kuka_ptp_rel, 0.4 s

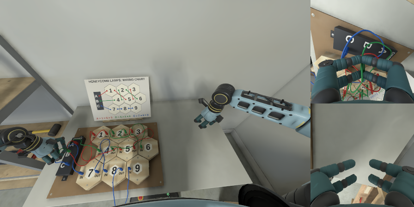R joints 76 74 -88 118 82 -83 114, 403 -301 171, -2 -1 -100, 34 -94 0, 25, tips 18 -20 109, 19 21 109, -19 20 109, -19 -19 109. L joints 78 97 -105 104 -82 59 22, 345 455 98, 5 -21 -98, 94 35 -3, 0, tips 19 5 109, 19 -6 110, -19 -8 109, -19 9 109. Torso joints 773. Base. Head -5 48. Camera 131 -6 671, 67 -6 -74, -9 -100 0

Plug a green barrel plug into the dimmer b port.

R: PTP_REL {A1 0.00, A2 -0.05, A3 0.00, A4 -0.07, A5 0.01, A6 -0.01, A7 -0.02}
L: PTP_REL {A1 -1.20, A2 -3.29, A3 -0.42, A4 -1.51, A5 -3.15, A6 0.70, A7 3.51}
